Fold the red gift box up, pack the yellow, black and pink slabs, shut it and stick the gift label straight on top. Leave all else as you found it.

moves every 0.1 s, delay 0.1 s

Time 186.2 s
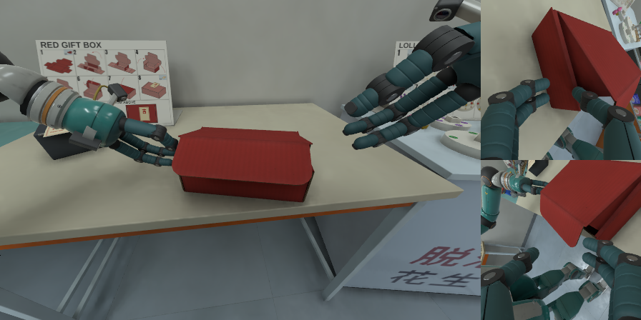C535 R533518291421560511557566550059t500461646i512538647m488538647e635464237 L464543317571565527569441459030t500524646i512477647m488477647e382517241 E500535

R503519493498517514500
R500524494498514511500
R494527497499508506500
R489526501499503502500 Lt500498499
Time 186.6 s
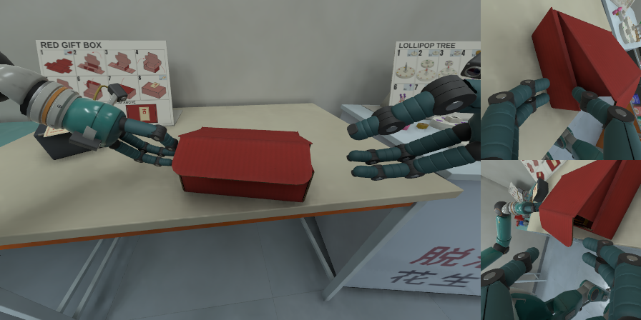C535 R534525288415544529552578534059t500461646i512538647m488538647e638471227 L464543317571565527569441459030t500524646i512477647m488477647e382517241 E500535

R483517503 L500503500
R480508503500500500500
R479502503
R478500503 Lt500497500
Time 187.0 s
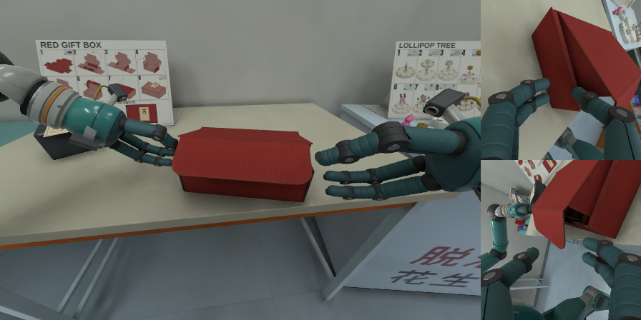C535 R528533289415542531551580532059t500461646i512538647m488538647e635476234 L465543317571565527569441459030t500524645i512477647m488477647e382517241 E500535

R478500503
R480499503499500500500
R488492503494500500500
R495484504490500501500
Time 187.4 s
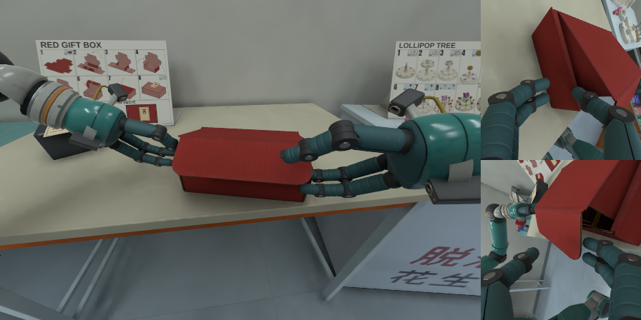C535 R518532290415542531551580532059t500461646i512538647m488538647e629470249 L465543317571565527569441459030t500524646i512477647m488477647e382517241 E500535

R499479505487500501500
R501479506487500501500
R501478508488500502500
R501479509489500502500
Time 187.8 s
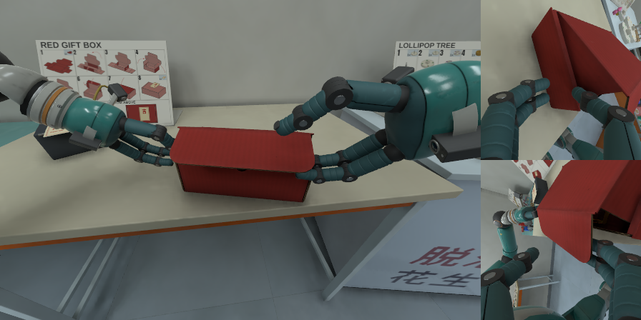C535 R517525292414546524550585518059t500461646i512538647m488538647e628463251 L465543317571565527569441459030t500524646i512477647m488477647e382517241 E500535

R501480510489500501500
R501481511490500501500e497487503
R501481512490500501500
R501481513490500502500
